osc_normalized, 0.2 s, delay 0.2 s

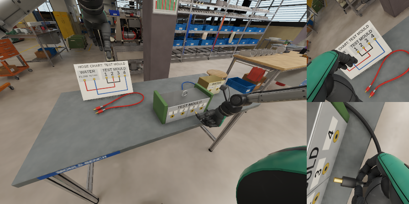R 407 -421 885, 38 69 -61, 0 -66 -75, 1, tips 14 35 106, 19 56 108, 6 46 63, -10 43 55, -22 42 51. L 613 -20 1209, 0 0 -100, -100 0 0, 96, tips 15 12 123, 21 -106 124, 4 -106 125, -13 -107 122, -28 -104 102. Base. Camera 137 -31 1312, 73 -29 -62, -34 -94 4

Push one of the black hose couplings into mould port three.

[0.036, -0.004, 0.005, 0.004, 0.171, -0.032, 1.00, -0.005, -0.039, 0.029, -0.009, 0.036, 0.028, 0.000, 0.000, -0.007, 0.000, 0.000, 0.000, 0.000, 0.000, 0.000, 0.000, 0.000, 0.000, 0.000, 0.000, 0.000, -1.00, 0.000, 0.000, 0.000, 0.000, 0.000, 0.000, 0.000, 0.000, 0.000, 0.000, 0.000, 0.000, 0.000, 0.000, 0.000, 0.000, 0.000, 0.000]
